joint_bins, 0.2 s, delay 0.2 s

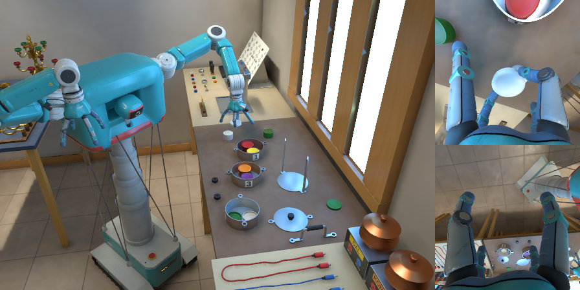R joints 91 86 -49 124 123 -107 -24, 314 -301 1162, 0 0 -100, 0 100 0, 126, tips 0 -73 123, 72 0 123, 0 72 123, -72 0 123. L joints 54 104 -77 123 -91 61 -25, 316 471 880, 0 1 -100, 52 -85 -1, 50, tips 0 32 123, 83 0 119, 0 -32 123, -76 0 121. Torso joints 438. Base. Camera 1340 -744 1761, -58 61 -54, 74 68 -3

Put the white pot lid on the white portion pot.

128 128 128 128 128 128 128 255 128 128 128 128 128 128 128 128 128 128 128 128 121 127 124 136 115 121 157 72 128 128 128 128 128 128 128 128 128 128 128 128 128 128 128 128
